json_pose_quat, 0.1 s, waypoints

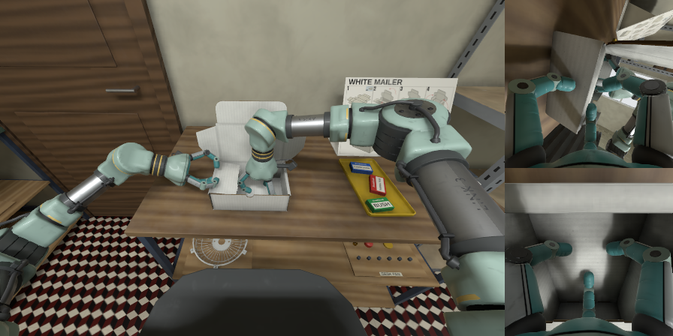R 512 -21 8, 0 0 -100, -86 51 0, 56, tips 0 -35 137, 31 18 137, -32 18 137. L 520 116 71, 19 -89 -42, 69 -18 70, 45, tips 0 30 133, 26 -15 132, -29 -12 132. Base. Head 1 42. Camera 104 2 475, 75 1 -66, 1 -100 0
{"right": {"position": [0.512, -0.021, 0.008], "rotation": [0.000, -0.495, 0.869, 0.002], "gripper": 0.056, "thumb": [0.000, -0.035, 0.137], "index": [0.031, 0.018, 0.137], "middle": [-0.032, 0.018, 0.137]}, "left": {"position": [0.520, 0.116, 0.071], "rotation": [0.524, 0.758, 0.367, -0.127], "gripper": 0.045, "thumb": [0.000, 0.030, 0.133], "index": [0.026, -0.015, 0.132], "middle": [-0.029, -0.012, 0.132]}, "base": [0.000, 0.000, 0.000], "head": [0.011, 0.726]}

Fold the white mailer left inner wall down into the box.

{"right": {"position": [0.512, -0.022, -0.010], "rotation": [-0.001, -0.497, 0.868, -0.002], "gripper": 0.066, "thumb": [0.000, -0.037, 0.139], "index": [0.032, 0.018, 0.141], "middle": [-0.041, 0.023, 0.141]}, "left": {"position": [0.522, 0.114, 0.061], "rotation": [0.520, 0.762, 0.365, -0.121], "gripper": 0.046, "thumb": [0.000, 0.030, 0.132], "index": [0.026, -0.015, 0.133], "middle": [-0.023, -0.022, 0.133]}, "head": [0.020, 0.725]}
